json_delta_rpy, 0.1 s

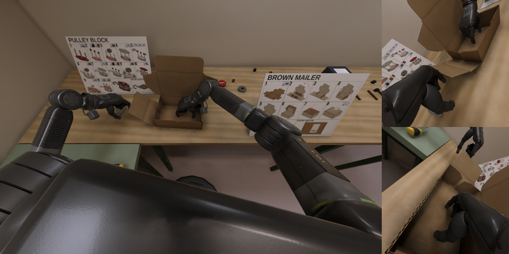R 446 142 17, 0 1 -100, -17 99 1, 44, tips 16 5 124, 15 86 126, 7 43 74, -10 40 66, -22 39 60. L 347 428 88, 8 -4 -100, -90 42 -9, 33, tips 15 -13 124, 15 -80 125, 6 -43 74, -10 -40 66, -22 -39 60. Base. Head 14 59. Camera 53 17 595, 49 12 -86, 24 -97 0

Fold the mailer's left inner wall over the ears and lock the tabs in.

{"right": {"grip": 0.30, "thumb": {"thumb_x": 0.0, "thumb_y": 1.5, "thumb_z": -0.2}, "index": {"index_x": 0.1, "index_y": -1.3, "index_z": -0.4}}, "left": {"position": {"x": 7.6, "y": -15.6, "z": 10.9}, "rotation": {"roll": -0.9, "pitch": -1.5, "yaw": -7.5}}}
